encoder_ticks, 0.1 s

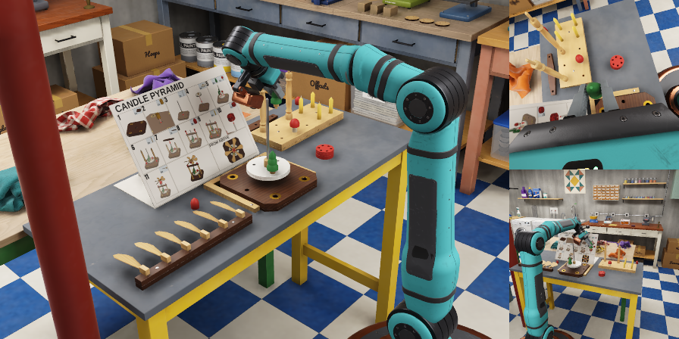R joints -1 0 94 -38 86 -88, 659 -128 227, 2 -62 -79, -100 -2 -1, 25. Base. Camera -463 1129 904, 61 -63 -48, -73 -68 -3
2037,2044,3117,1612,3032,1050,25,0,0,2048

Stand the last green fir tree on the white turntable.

1978,2053,3075,1626,3149,1135,0,0,0,2048
